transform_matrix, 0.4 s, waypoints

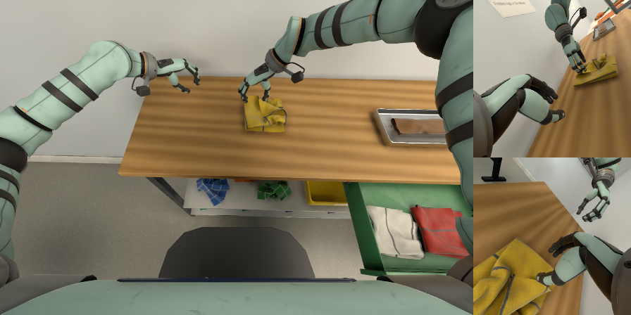R 572 -57 921, -1 -6 -100, 0 100 -6, 45, tips 12 11 104, 18 68 105, 3 68 105. L 581 138 963, 11 -36 -93, -58 73 -36, 23, tips 13 -21 104, 18 -57 105, 4 -57 105. Base. Head 0 55. Camera 126 2 1354, 47 0 -88, 0 -100 0
right matrix: -1.000 0.001 -0.006 0.572 0.001 0.998 -0.056 -0.057 0.006 -0.056 -0.998 0.921; gripper: 0.045; thumb: 0.012 0.011 0.104; index: 0.018 0.068 0.105; middle: 0.003 0.068 0.105
left matrix: -0.805 -0.583 0.114 0.581 -0.580 0.730 -0.362 0.138 0.128 -0.357 -0.925 0.963; gripper: 0.023; thumb: 0.013 -0.021 0.104; index: 0.018 -0.057 0.105; middle: 0.004 -0.057 0.105
base: 0.000 0.000 0.000
head: 0.001 0.959

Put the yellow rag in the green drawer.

right matrix: -1.000 -0.032 0.001 0.568 -0.031 0.985 -0.172 -0.036 0.005 -0.172 -0.985 0.895; thumb: 0.012 0.010 0.104
left matrix: -0.806 -0.582 0.111 0.581 -0.578 0.731 -0.363 0.138 0.130 -0.356 -0.925 0.962
head: -0.001 0.959
